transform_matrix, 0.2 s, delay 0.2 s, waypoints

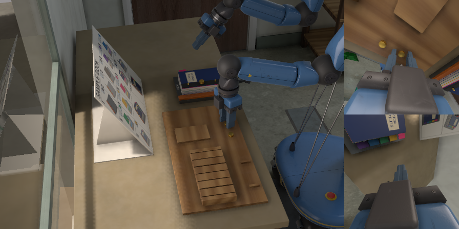R 603 -168 109, 64 6 -76, 77 0 64, 0. L 566 201 29, 0 0 -100, 36 -93 0, 30. Base. Camera 877 1413 1109, -8 -76 -64, -99 14 -5
right matrix: -0.034 0.765 0.643 0.603 0.998 -0.002 0.056 -0.168 0.044 0.644 -0.764 0.109; gripper: 0.000
left matrix: 0.933 0.359 0.002 0.566 0.359 -0.933 0.001 0.201 0.002 0.000 -1.000 0.029; gripper: 0.030
base: 0.000 0.000 0.000

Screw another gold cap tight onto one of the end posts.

right matrix: -0.023 0.763 0.646 0.603 0.999 -0.011 0.049 -0.168 0.044 0.646 -0.762 0.109
left matrix: 0.934 0.356 0.003 0.566 0.356 -0.934 0.001 0.201 0.003 0.000 -1.000 0.025
